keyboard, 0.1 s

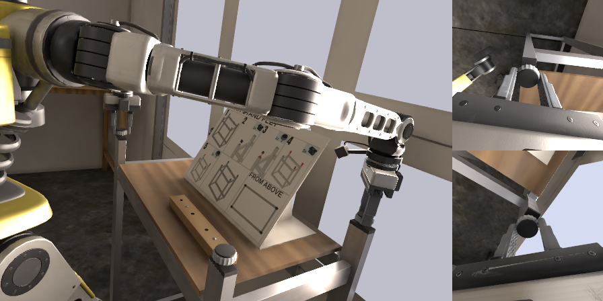R 364 308 626, 1 100 0, 26 0 96, 38. L -321 310 1042, 0 100 -1, 91 0 42, 37. Base. Camera 421, 4 30 95, 99 -14 0

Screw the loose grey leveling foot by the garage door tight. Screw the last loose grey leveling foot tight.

R> e12 x10 L> e12 x10
